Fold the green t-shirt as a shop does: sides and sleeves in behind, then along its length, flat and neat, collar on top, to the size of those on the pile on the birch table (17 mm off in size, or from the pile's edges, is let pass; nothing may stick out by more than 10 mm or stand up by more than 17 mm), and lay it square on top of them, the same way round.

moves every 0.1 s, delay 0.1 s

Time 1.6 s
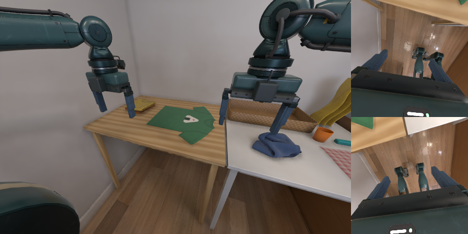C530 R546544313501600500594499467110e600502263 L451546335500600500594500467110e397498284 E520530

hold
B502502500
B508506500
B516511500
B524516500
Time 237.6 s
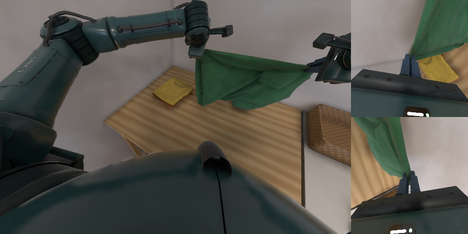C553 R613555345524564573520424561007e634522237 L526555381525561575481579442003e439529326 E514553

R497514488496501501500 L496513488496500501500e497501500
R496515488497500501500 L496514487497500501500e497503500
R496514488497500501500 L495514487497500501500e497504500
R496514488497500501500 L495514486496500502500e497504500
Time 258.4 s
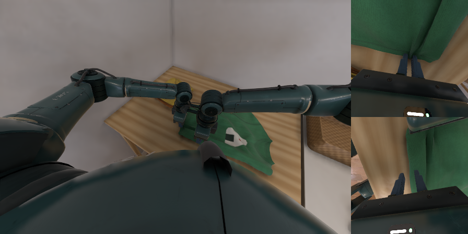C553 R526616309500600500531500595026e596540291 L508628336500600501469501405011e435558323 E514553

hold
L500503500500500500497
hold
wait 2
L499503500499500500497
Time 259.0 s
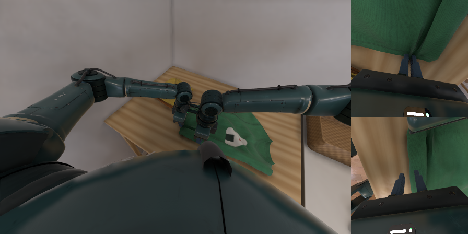C553 R526616309500600500531500595026e596540291 L508628336500600501469501405007e435558323 E514553

hold
L499503499500500500504
hold
L499503500500500501495
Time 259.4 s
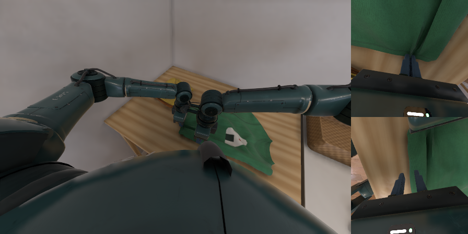C553 R526616309500600500531500595026e596540291 L508628336501600500469501405003e435558323 E514553

hold
hold
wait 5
L500501501
L501498503
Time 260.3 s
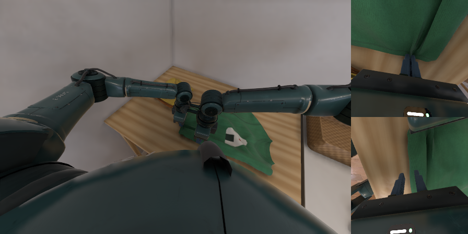C553 R526616309500600500531500595026e596540291 L508627336500600501469500405002e435558323 E514553

L502494505
L503491506
L504490508499499500500
L505491509
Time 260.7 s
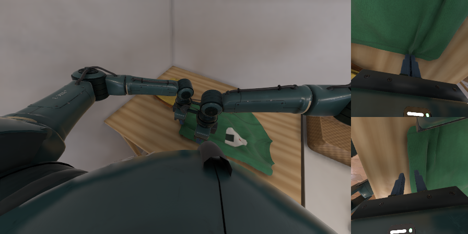C553 R526616309500600500531500595026e596540291 L509625338500600500469500405002e436557323 E514553

L506492510500500500500
L506492510
L506493511
L506495510
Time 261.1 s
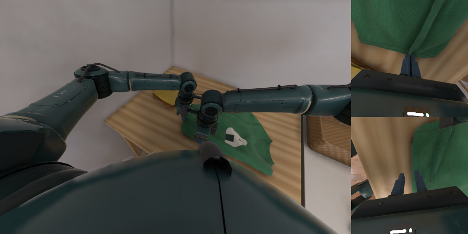C553 R526616309500600500531500595026e596540291 L511621342500600499469499405002e439555324 E514553

L505497508
L504498506
L502499504
hold
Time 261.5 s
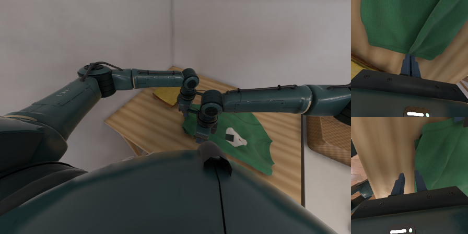C553 R526616309500600500531500595026e596540291 L513620346500600500469500405002e442554325 E514553

hold
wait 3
L502500503
L505499507
L507498510
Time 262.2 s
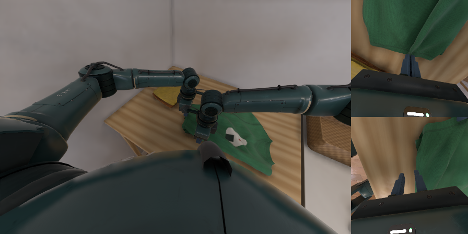C553 R526616309500600500531500595026e596540291 L514620347500600499469499405002e442554325 E514553

L508498511501500500500
L508498512
L509498512
L507498511
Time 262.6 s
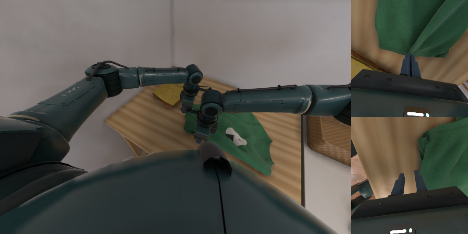C553 R526616309500600500531500595026e596540291 L517619352500600500469500405002e447554325 E514553

L505499508
L503500505
hold
L500500500
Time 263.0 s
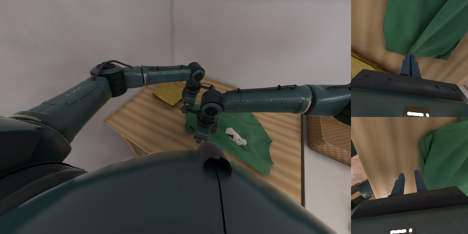C553 R526616309500600500531500595026e596540291 L519618355500600500469500405002e451554325 E514553

hold
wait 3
R505498498500500500503e504495498 L500502501497500501500
R510497497 L501505502494500502500
R514496496 L502508503491500503500
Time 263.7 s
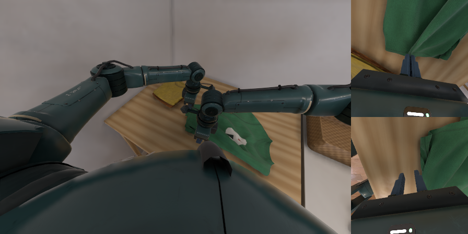C553 R527616309500600500531500595029e597540290 L519619355499600498469498405002e452554325 E514553

R516496495 L501509503490500503500
R518495494 L501508504491500503500
R520495494 L501506503493500503510
R522495493500500499503 L501503501496500502500
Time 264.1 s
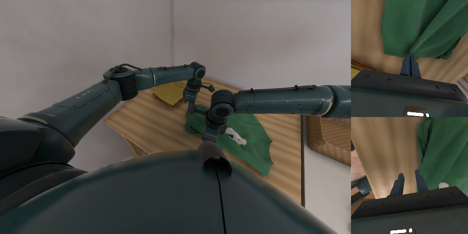C553 R534614307500600500531500595029e604538286 L520622356495599484470484406002e461556323 E514553

R523495492500500499504 L500501500499500500515
R524495490
R526496489e521493479 L500500500500500500505
R527498488e520493478 L500498500
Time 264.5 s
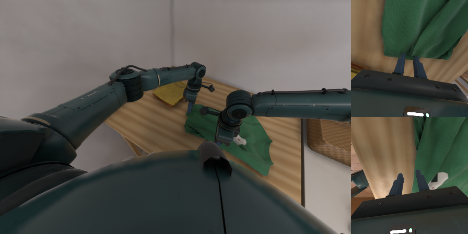C553 R544612304500600500531500595033e612536279 L520623356494598481470480407022e464556322 E514553

R525499488500500500500 L500497500
R515499492
L500499500
hold
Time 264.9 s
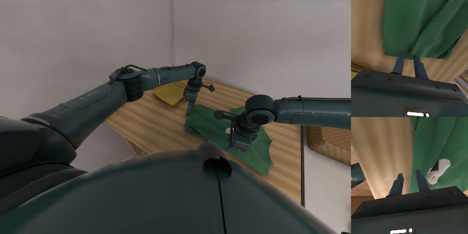C553 R554611299500600500531500595033e620534270 L520622357494598480470480407026e464556323 E514553

R500500501
R501500500 L500499500
R505500497 L500495500
R509500494500500500503 L500490500500500500503
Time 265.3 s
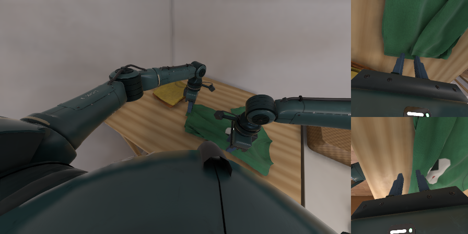C553 R554611299500600500531500595033e620534270 L520622356494598480470480407026e464556323 E514553

R513500492 L500486499
R515501491 L500484498
R518501490 L501486497
R519501489 L501489496501500500503
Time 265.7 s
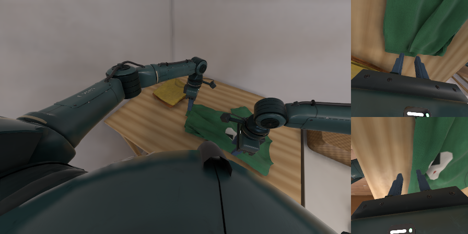C553 R559611296500600500531500595036e624534264 L520616356494598481470480407029e462553324 E514553

R521501488 L500492492503500499500e486493504
R521502487500500500503 L498495487505500499500
R521502487 L497496481506500498500
R522503487 L497496476506500498504
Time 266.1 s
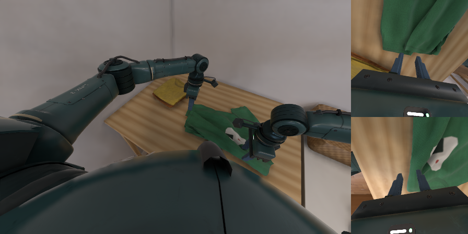C553 R568612291500600500531500595039e630534253 L520612352495599485470484406032e457551325 E514553

R521503487 L496497473505500498500
R520504487500501500500 L496498472505500498500
R520505488 L496499473506500497500
R519506489 L496500475505500498500
